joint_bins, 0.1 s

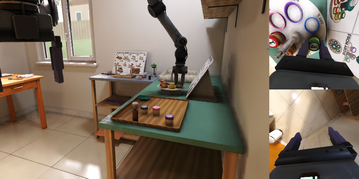R joints 6 2 21 93 -2 -99 -19, 442 -400 306, 0 0 -100, 0 100 0, 94. L joints -29 46 -4 57 -37 -13 -39, 87 595 85, 0 0 -100, 98 19 0, 38. Torso joints 778. Base. Camera 834 -465 374, -74 62 -26, 65 76 -2

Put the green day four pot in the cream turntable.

128 128 128 128 128 128 128 255 128 128 128 128 128 128 128 145 128 128 128 128
